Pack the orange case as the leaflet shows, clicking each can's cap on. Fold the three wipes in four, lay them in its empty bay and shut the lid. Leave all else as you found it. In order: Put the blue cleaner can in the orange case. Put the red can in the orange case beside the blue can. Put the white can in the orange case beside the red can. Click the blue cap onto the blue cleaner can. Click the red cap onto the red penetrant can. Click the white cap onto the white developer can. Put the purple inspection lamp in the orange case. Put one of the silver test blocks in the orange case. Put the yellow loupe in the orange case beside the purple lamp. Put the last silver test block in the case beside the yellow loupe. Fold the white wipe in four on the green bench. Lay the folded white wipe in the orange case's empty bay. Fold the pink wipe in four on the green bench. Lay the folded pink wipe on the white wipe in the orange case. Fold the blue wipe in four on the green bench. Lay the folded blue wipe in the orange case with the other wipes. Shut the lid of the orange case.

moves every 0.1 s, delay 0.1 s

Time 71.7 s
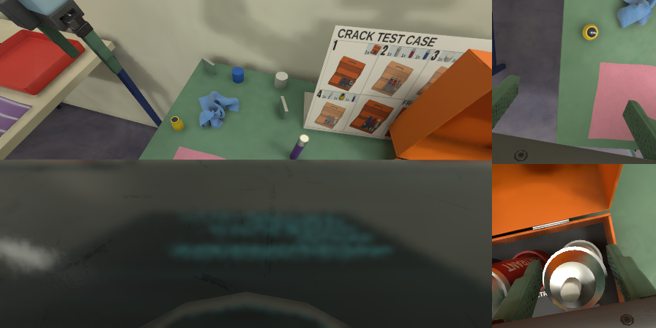C566 R709600257511593535595500470067e640543194 L422558334504600508590500457110e370521272 E500566

R495472487
R492473488499500500509
R484477487497500501500
R476482485494500502518
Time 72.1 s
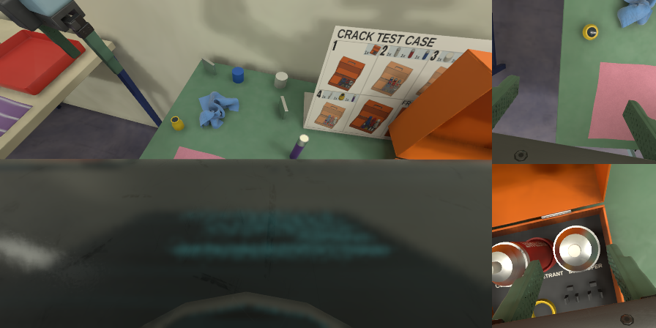C566 R706590252511593535595500469074e638541190 L422559334504600508590500457110e370521273 E500566

R468486484492500502500
R463488484491500502510
R461489484491500503500
R461490483491500503510
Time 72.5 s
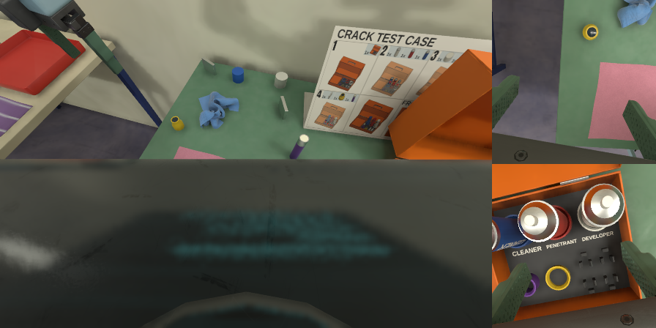C566 R690583245508597522595499469095e632534179 L422559334504600508590500457110e370521273 E500566

R462490483491500503500
R463490484492500504505
R469491487493500503500
R477494491495500502500e493496493
